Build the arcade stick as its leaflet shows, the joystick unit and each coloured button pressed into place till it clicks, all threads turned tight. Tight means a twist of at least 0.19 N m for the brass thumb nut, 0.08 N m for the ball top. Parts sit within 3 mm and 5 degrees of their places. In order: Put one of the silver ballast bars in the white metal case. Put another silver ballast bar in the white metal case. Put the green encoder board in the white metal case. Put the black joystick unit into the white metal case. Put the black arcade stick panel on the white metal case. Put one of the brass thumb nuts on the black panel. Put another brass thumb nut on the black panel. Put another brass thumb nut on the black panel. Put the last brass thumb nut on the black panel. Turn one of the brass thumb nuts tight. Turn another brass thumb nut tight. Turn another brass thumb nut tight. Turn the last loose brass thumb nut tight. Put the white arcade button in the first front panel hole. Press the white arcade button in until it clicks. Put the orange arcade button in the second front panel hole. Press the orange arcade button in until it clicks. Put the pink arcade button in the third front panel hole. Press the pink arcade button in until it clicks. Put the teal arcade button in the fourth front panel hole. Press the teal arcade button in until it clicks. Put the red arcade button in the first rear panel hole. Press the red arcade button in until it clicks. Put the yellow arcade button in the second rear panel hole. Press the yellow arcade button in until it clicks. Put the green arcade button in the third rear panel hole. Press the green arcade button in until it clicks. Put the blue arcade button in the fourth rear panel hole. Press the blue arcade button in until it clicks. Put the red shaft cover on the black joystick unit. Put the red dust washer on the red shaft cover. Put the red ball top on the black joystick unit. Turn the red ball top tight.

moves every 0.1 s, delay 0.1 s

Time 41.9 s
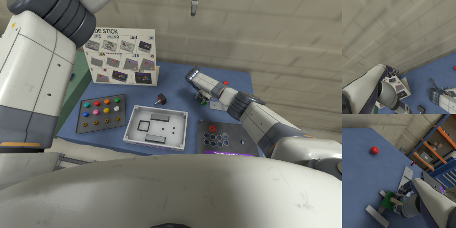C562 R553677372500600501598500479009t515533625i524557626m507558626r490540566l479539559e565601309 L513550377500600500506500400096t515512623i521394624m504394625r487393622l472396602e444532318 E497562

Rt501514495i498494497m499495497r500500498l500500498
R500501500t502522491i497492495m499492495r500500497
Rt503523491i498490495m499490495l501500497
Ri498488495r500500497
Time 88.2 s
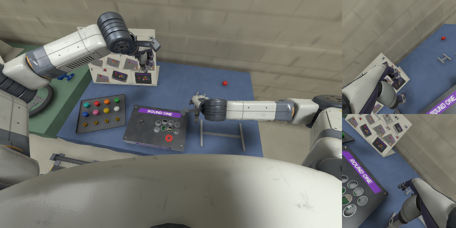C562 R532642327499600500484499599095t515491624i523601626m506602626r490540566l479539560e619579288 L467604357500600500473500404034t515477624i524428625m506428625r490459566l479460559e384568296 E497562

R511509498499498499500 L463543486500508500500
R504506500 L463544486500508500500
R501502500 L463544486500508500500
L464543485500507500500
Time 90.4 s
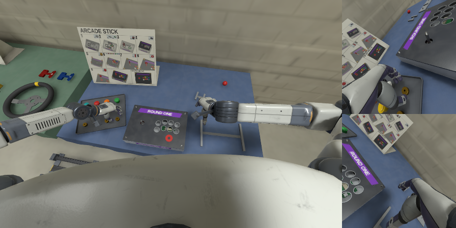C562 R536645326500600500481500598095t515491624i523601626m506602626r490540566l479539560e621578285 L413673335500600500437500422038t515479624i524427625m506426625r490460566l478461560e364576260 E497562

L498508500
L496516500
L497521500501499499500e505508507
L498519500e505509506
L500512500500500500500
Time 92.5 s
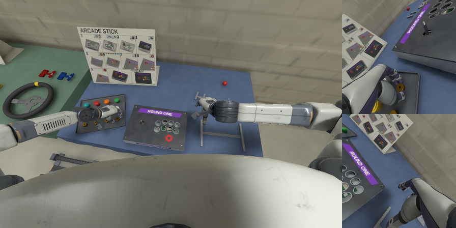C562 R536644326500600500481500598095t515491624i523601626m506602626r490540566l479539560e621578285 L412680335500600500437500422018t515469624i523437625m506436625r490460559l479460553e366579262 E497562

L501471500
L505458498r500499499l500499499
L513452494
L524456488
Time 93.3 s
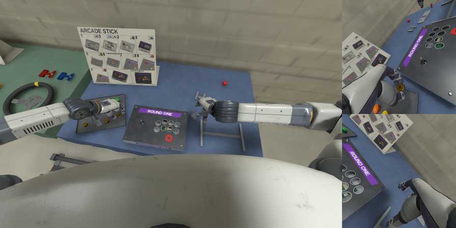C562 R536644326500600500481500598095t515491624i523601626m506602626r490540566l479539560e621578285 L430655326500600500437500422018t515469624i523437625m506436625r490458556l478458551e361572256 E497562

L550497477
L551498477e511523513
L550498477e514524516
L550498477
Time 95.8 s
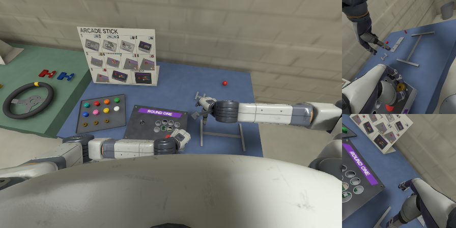C562 R536644326500600500481500598095t515491624i523601626m506602626r490540566l479539560e621578285 L511658289500600500437500422017t515469624i524437625m506435625r490457556l478458551e412621275 E497562

hold
L500506499
L500513499
L499516500
L499513501
L500508501
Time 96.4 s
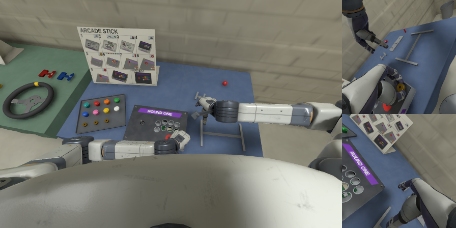C562 R536644326500600500481500598095t515491624i523601626m506602626r490540566l479539560e621578285 L511663289500600500437500422017t515469624i524437625m506435625r490457556l478458551e412621273 E497562

L500504501
hold
L500502501
L500503501
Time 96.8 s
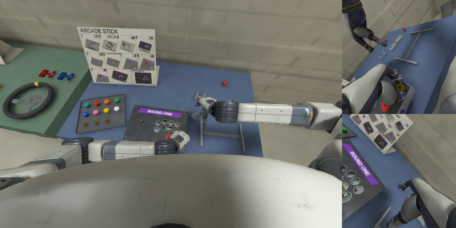C562 R536644326500600500481500598095t515491624i523601626m506602626r490540566l479539560e621578285 L511664290500600500437500422017t515469624i524437625m506436625r490457556l478458551e412621273 E497562

L500504500
hold
Lt502490497
L499501500
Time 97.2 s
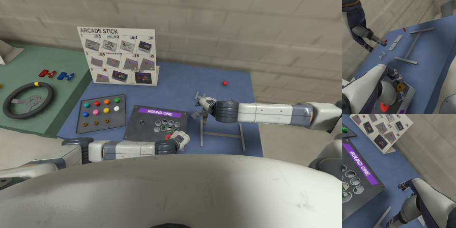C562 R536644326500600500481500598095t515491624i523601626m506602626r490540566l479539560e621578285 L511665290500600500437500422017t515469624i524437625m506436625r490457556l478458551e412622273 E497562

hold
hold
Lt500495498i499504498m500503499
Lt500496499i499503499m500502499
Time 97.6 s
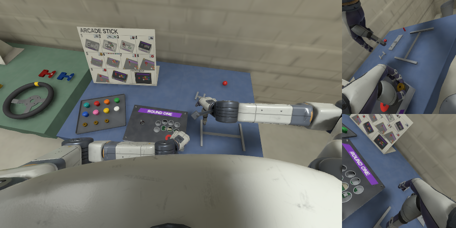C562 R536644326500600500481500598095t515491624i523601626m506602626r490540566l479539560e621578285 L511665290500600500437500422017t516468624i524436625m506435625r490457556l478458551e412622272 E497562

Lt500499500i500501500m500501500
Lt500501500i500499500m500499500
Lt500503500i500497500m500497500
Lt500504500i500496500m500496500
hold
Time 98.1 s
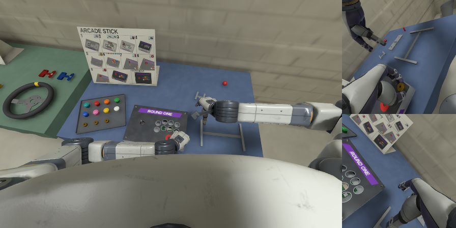C562 R536644326500600500481500598095t515491624i523601626m506602626r490540566l479539560e621578285 L511665290500600500437500422024t516472624i524433625m506432625r490457556l478458551e412622272 E497562

Li500498500r500501501l500501501
Lt500502500r500500503l500500503
Lr500502506l500501503
Lt499502501r500501504l501502506
Lr500503504l501502503
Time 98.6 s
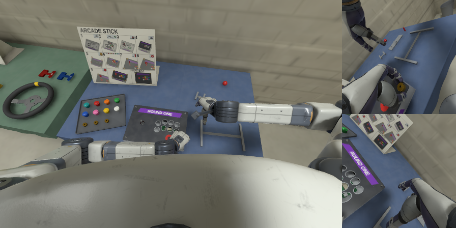C562 R536644326500600500481500598095t515491624i523601626m506602626r490540566l479539560e621578285 L511665290500600500437500422028t516474624i524431625m506431625r490458560l478459554e412622272 E497562

Lr500502503l500500503
Lr500501503l500500502
hold
R505500499 L500494500r500500502
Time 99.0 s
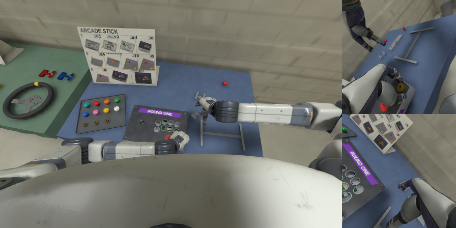C562 R536644326500600500481500598095t515491624i523601626m506602626r490540566l479539560e621578285 L511665290500600500437500422030t515475625i524431625m506431625r490460564l478460558e412622272 E497562

R515499498 L500484500r500499502l501500501e501497507
R529497496 L492474503t500504500i499496500m500496500e494492510
R543496493 L478470508e480485509
R551495492 L463477514l500501501e463478504
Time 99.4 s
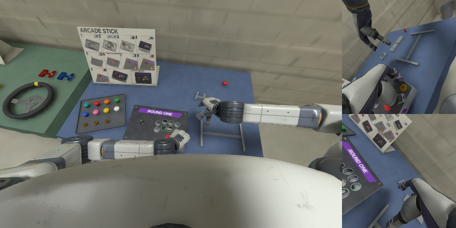C562 R542644325501600500481501598095t515491624i523601626m506602626r490540566l479539560e625575280 L510660290500600500437500422031t515476625i524430625m506430625r490460566l479460559e411620274 E497562

R554495491 L452489518e451472497
R555495492 L445498521e445467490
R554495492 L445501521e446464485
R546500493 L445502521e449461482
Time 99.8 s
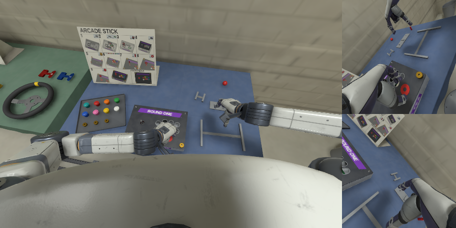C562 R566642322500600500481500598095t515491624i523601626m506602626r490540566l479539560e637558255 L489654298500600500437500422037t515479625i523427625m506427626r490460567l478461560e387606272 E497562

R529508495500500501500 L446502521e455460480
R514511498 L445502521e460459479
R505507500 L445502522e465459478
L444502521e470460478
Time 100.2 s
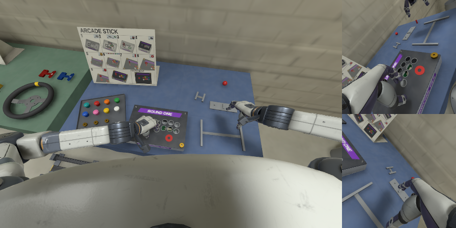C562 R577644320499600500481500598095t515491624i523601626m506602626r490540566l479539560e638555250 L470654305500600500437500422037t515479625i523427625m506427626r490460567l478461560e374593266 E497562

R500500500 L444501521e475461479
R500500500 L446501520
L445501521
L445502521
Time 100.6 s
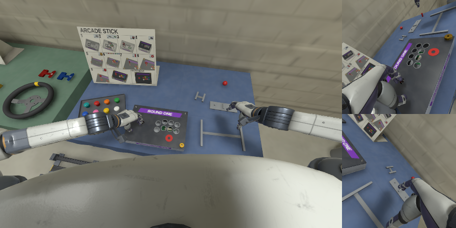C562 R577644320500600500481500598095t515491624i523601626m506602626r490540566l479539560e638555250 L447655313500600500437500422037t515479625i523427625m506427626r490460567l478461560e364578257 E497562

L445502521
L445502521
L445502521
L445503521
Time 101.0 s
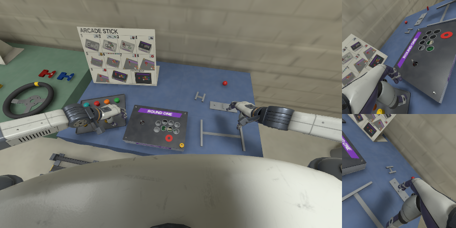C562 R577644320500600500481500598095t515491624i523601626m506602626r490540566l479539560e638555250 L422656323500600500437500422037t515479625i523427625m506427626r490460567l478461560e359566251 E497562

L447506521
L452516518
L462531514
L476539509
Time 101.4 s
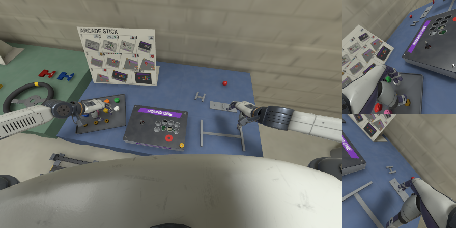C562 R577644320500600500481500598095t515491624i523601626m506602626r490540566l479539560e638555250 L402660331500600500438500422037t515479625i523427625m506427626r490460567l478461560e359567252 E497562

L489535504
L497523501
L500510500
L500502500
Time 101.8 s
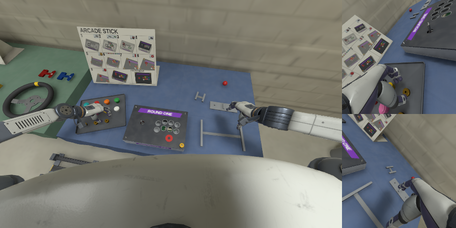C562 R577644320500600500481500598095t515491624i523601626m506602626r490540566l479539560e638555250 L397672332501600500437500422037t515479625i523427625m506427626r490460567l478461560e361573255 E497562

hold
hold
hold
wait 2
L497508499
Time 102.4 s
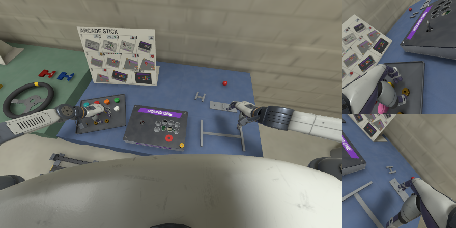C562 R577644320500600500481500598095t515491624i523601626m506602626r490540566l479539560e638555250 L397673332500600500437500422037t515479625i523427625m506427626r490460567l478461560e361573255 E497562

L494516498
L495520498
L498518500e504509504
L499512500
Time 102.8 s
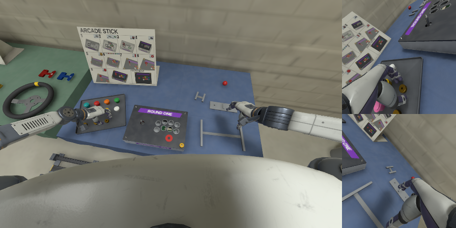C562 R577644320500600500481500598095t515491624i523601626m506602626r490540566l479539560e638555250 L395678332500600500437500422037t515479625i523427625m506427626r490460567l478461560e362576255 E497562

hold
hold
Lt500492500i500506500m500506500
Lt500487500i500512500m500512500
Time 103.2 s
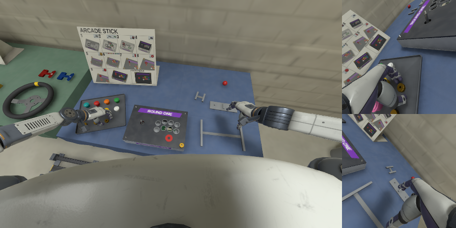C562 R577644320500600500481500598095t515491624i523601626m506602626r490540566l479539560e638555250 L395680332500600500437500422036t515479625i523428626m506428626r490460567l478461560e363577256 E497562

Lt500492500i500512500m500512500
Lt500493500i500506500m500506500
L501501500t500495498i500501499m500501499r500500499
Lt501490497i500502499m500502498r500500498l501499498
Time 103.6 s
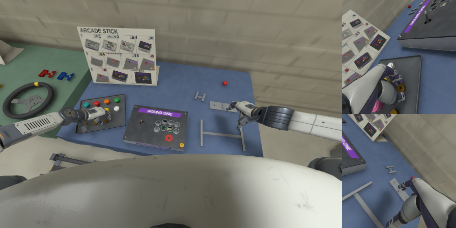C562 R577644320500600500481500598095t515491624i523601626m506602626r490540566l479539560e638555250 L395680332500600500437500422020t515471625i524437626m506437626r490460566l478461560e363577256 E497562

Lt502485495i499504498m500504497r500500497l501500497
Li499506498m500506497r500500497
Li499507498m499507498r500500497l501500497
Lt501488497r500500497
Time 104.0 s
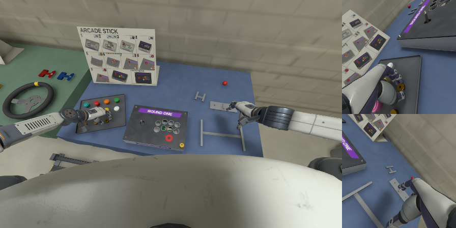C562 R577644320500600500481500598095t515491624i523601626m506602626r490540566l479539560e638555250 L395680332500600500437500422017t515469624i524436625m506436625r490460563l479461557e363577256 E497562

Lr500500497l501500498
Lr500500497l500500498
hold
Lr500499497l500500498
L500494500
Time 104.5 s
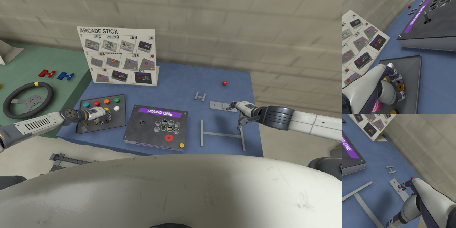C562 R577644320500600500481500598095t515491624i523601626m506602626r490540566l479539560e638555250 L395680332500600500437500422017t515469624i524437625m506437625r490460559l479461554e363577256 E497562

L500484500r500499498l500499498
L504471501
L514460501
L528461502r499499499l500499499
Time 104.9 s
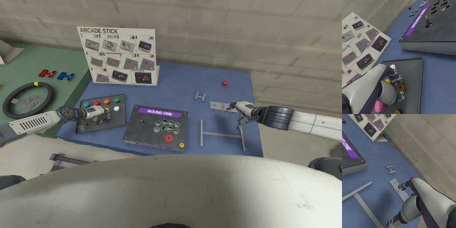C562 R577644320500600500481500598095t515491624i523601626m506602626r490540566l479539560e638555250 L396674332500600500437500422017t515469624i524437625m506437625r490459557l479460552e362573255 E497562

L543473502
L553487502
L558493503r500499499l500499500
L558495503
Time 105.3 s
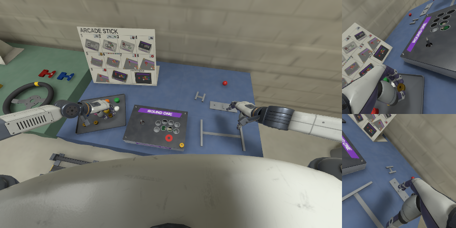C562 R577644320500600500481500598095t515491624i523601626m506602626r490540566l479539560e638555250 L414663333500600500437500422017t515469624i524437625m506437625r490458556l478459551e361569259 E497562

L558495503
L557495503e515520523
L558496503e518522525
L557496503e521523526
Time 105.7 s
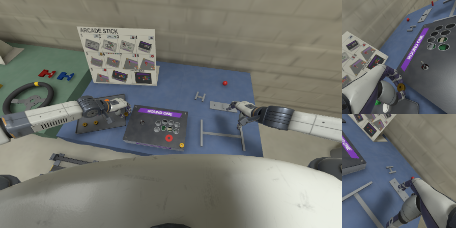C562 R577644320500600500481500598095t515491624i523601626m506602626r490540566l479539560e638555250 L438661334500600500437500422017t515469624i524437625m506437625r490457556l478458551e367578268 E497562

L558496503
L557495503
L557495503
L558495502
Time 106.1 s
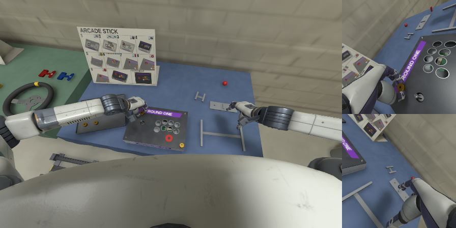C562 R577644320500600500481500598095t515491624i523601626m506602626r490540566l479539560e638555250 L461659335500600500437500422017t515469624i524437625m506437625r490457556l478458551e378588279 E497562

L558495503e537520529
L558495503e540518529
L557495503e543517527
L557495503e546516525
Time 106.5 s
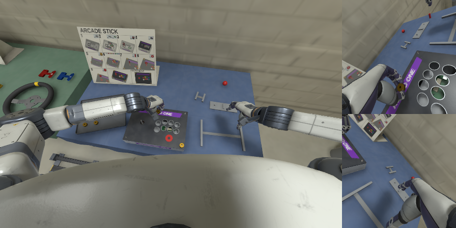C562 R577644320500600500481500598095t515491624i523601626m506602626r490540566l479539560e638555250 L481657336500600500437500422017t515469624i524437625m506437625r490457556l478458551e390594287 E497562

L557495502e548513523
L557495503e549511520
L557496502e551509518
L547500502
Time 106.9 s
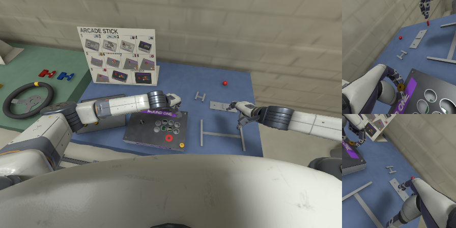C562 R577644320500600500481500598095t515491624i523601626m506602626r490540566l479539560e638555250 L505656338500600500437500422017t515469624i524437625m506437625r490457556l478458551e409600297 E497562

L531508501
L514511500
L504507500
hold
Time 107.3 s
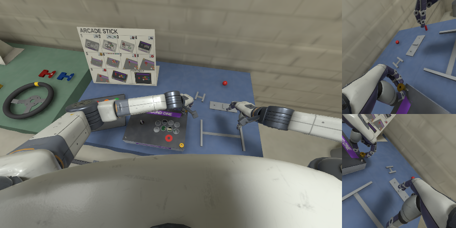C562 R577644320500600500481500598095t515491624i523601626m506602626r490540566l479539560e638555250 L519658338500600500437500422017t515469624i524437625m506437625r490457556l478458551e422603300 E497562

hold
L500500500
hold
hold
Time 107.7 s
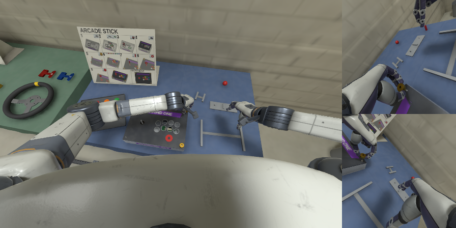C562 R577644320500600500481500598095t515491624i523601626m506602626r490540566l479539560e638555250 L519658338500600500437500422017t515469624i524437625m506437625r490457556l478458551e422603300 E497562

hold
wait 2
L500506500
L499512500
L499516499
